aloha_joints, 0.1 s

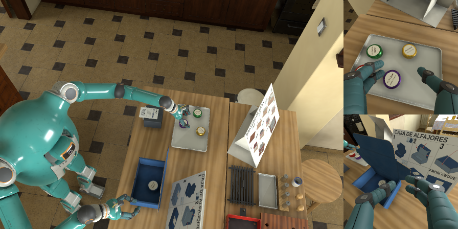R joints 53 46 -26 109 61 -64 99, 567 -92 1046, 58 58 -58, 71 -71 0, 20, tips 0 -19 145, 12 18 146, -12 18 146. L joints 36 50 -5 78 32 -72 120, 601 526 883, 55 25 -80, 42 -91 0, 71, tips 0 45 145, 12 -43 146, -12 -43 147. Torso joints 483. Base. Camera 793 -366 2356, -17 51 -84, 92 39 5
[0.626, 0.873, -0.089, 1.357, 0.559, -1.261, 2.093, 0.56, 0.000, 0.045, 0.145, 0.012, -0.043, 0.146, -0.012, -0.043, 0.147, 0.921, 0.812, -0.450, 1.900, 1.067, -1.118, 1.720, 0.16, 0.000, -0.019, 0.145, 0.012, 0.018, 0.146, -0.012, 0.018, 0.146, 0.483, 0.000, 0.000, 0.000]

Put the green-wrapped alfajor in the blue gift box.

[0.708, 0.868, -0.089, 1.158, 0.482, -1.203, 2.119, 0.56, 0.000, 0.045, 0.145, 0.012, -0.044, 0.146, -0.012, -0.043, 0.147, 0.921, 0.812, -0.449, 1.900, 1.067, -1.117, 1.720, 0.16, 0.000, -0.019, 0.146, 0.012, 0.018, 0.146, -0.012, 0.018, 0.146, 0.484, 0.000, 0.000, 0.000]
